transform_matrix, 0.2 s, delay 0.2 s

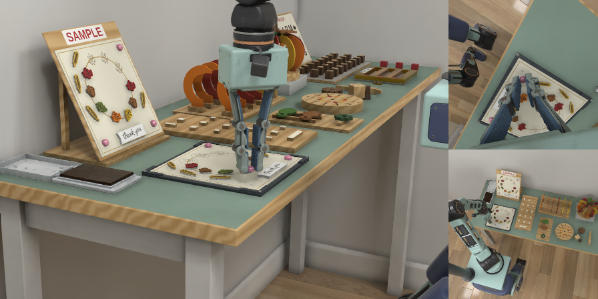R 365 170 48, 0 0 -100, 68 73 0, 12. Base. Camera -104 1221 401, 42 -86 -28, -90 -45 2
matrix: -0.730 0.683 0.004 0.365 0.683 0.730 -0.004 0.170 -0.006 0.000 -1.000 0.048; gripper: 0.012
base: 0.000 0.000 0.000

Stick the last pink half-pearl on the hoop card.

matrix: -0.710 0.704 0.003 0.360 0.704 0.710 -0.006 0.178 -0.006 -0.002 -1.000 0.042; gripper: 0.010
